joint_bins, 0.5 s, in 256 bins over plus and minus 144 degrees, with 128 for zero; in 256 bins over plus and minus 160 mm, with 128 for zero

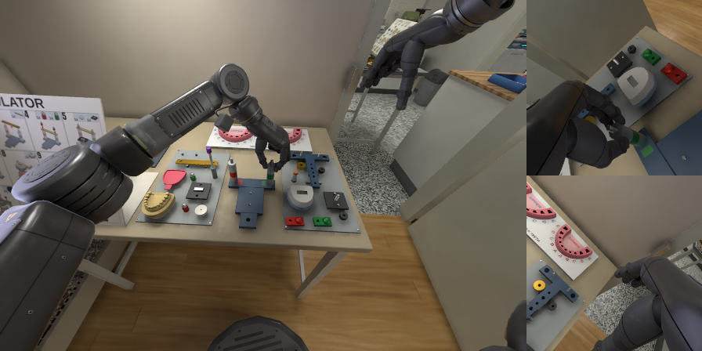R joints 136 64 -86 95 -90 92 -149, 507 -358 1107, 0 0 -100, 100 0 0, 96, tips 15 -12 123, 21 106 124, 4 106 125, -13 107 122, -28 104 102. L joints 99 1 -72 60 109 -81 -51, 517 -125 916, 0 -1 -100, 35 94 -1, 13, tips 17 -32 124, 24 -61 126, 7 -60 125, -10 -43 56, -22 -41 51. Torso joints 170. Base. Camera 172 -21 1249, 67 -16 -72, -20 -98 3

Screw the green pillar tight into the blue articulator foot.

128 128 128 128 128 128 128 255 128 128 128 128 128 128 128 128 128 128 128 128 128 128 128 128 130 127 132 126 131 136 48 126 151 136 130 113 133 129 116 132 128 128 128 128 128 128 128 128 128 128
